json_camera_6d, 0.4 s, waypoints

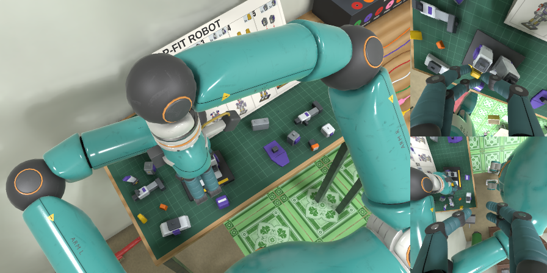R -15 67 559, 13 49 86, 47 73 -49, 26, tips 0 -22 145, 12 21 147, -12 21 147. L -19 93 882, 6 54 84, 64 -66 39, 8, tips 0 13 143, 12 -22 147, -12 -3 141. Base. Camera 898, -12 -47 -88
{"right": {"position": [-0.015, 0.067, 0.559], "rotation": [0.871, -0.471, 0.138, 0.473, 0.731, -0.492], "gripper": 0.026, "thumb": [0.000, -0.022, 0.145], "index": [0.012, 0.021, 0.147], "middle": [-0.012, 0.021, 0.147]}, "left": {"position": [-0.019, 0.093, 0.882], "rotation": [-0.763, -0.518, 0.388, 0.644, -0.660, 0.386], "gripper": 0.008, "thumb": [0.000, 0.013, 0.143], "index": [0.012, -0.022, 0.147], "middle": [-0.012, -0.003, 0.141]}, "base": [0.000, 0.000, 0.000]}

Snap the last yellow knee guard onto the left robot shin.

{"right": {"position": [-0.032, 0.069, 0.572], "rotation": [0.819, -0.542, 0.188, 0.559, 0.681, -0.474], "gripper": 0.027, "thumb": [0.000, -0.023, 0.146], "index": [0.012, 0.022, 0.147], "middle": [-0.012, 0.022, 0.147]}, "left": {"position": [-0.059, 0.057, 0.826], "rotation": [-0.747, -0.534, 0.396, 0.662, -0.657, 0.361], "gripper": 0.035, "thumb": [0.000, 0.027, 0.145], "index": [0.012, -0.027, 0.146], "middle": [-0.012, -0.025, 0.146]}, "base": [0.000, 0.000, 0.000]}
